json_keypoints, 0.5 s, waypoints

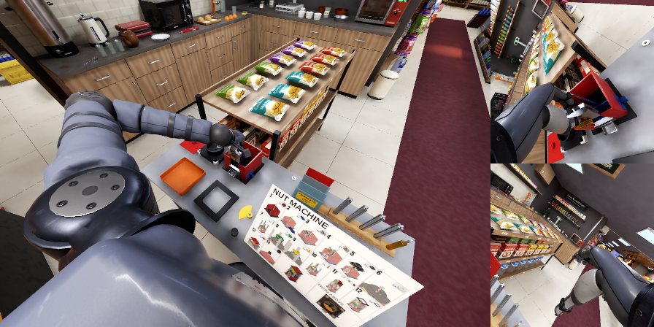R 460 -370 476, 52 24 -82, 74 35 57, 96, tips 15 -12 123, 21 106 124, 4 106 125, -13 107 122, -28 104 102. L 489 370 193, 2 23 -97, -100 -3 -3, 7, tips 15 -34 125, 25 -55 125, 6 -57 126, -10 -43 56, -22 -42 51. Base. Head 36 52. Camera 112 44 736, 50 36 -79, 58 -81 0
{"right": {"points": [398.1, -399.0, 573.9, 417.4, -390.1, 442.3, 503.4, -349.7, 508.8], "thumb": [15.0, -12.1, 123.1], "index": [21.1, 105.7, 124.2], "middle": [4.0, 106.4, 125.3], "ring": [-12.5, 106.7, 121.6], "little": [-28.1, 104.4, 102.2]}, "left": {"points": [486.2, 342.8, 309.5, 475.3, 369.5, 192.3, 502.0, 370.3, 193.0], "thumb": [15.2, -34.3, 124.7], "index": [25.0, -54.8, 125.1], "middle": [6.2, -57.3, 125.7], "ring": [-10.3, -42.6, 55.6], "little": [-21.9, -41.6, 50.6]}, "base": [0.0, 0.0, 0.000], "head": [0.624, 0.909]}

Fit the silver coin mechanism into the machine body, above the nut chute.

{"right": {"points": [397.3, -398.7, 574.3, 416.6, -389.8, 442.7, 502.6, -349.4, 509.2], "thumb": [14.9, -12.0, 123.1], "index": [21.1, 105.6, 124.3], "ring": [-12.6, 106.7, 121.6]}, "left": {"points": [485.0, 341.7, 297.5, 477.4, 368.6, 180.4, 497.4, 369.2, 180.9], "thumb": [18.4, -56.6, 115.9], "index": [20.1, -41.4, 119.5], "middle": [5.5, -48.0, 121.4], "ring": [-10.7, -42.1, 56.0], "little": [-21.5, -41.6, 50.7]}}
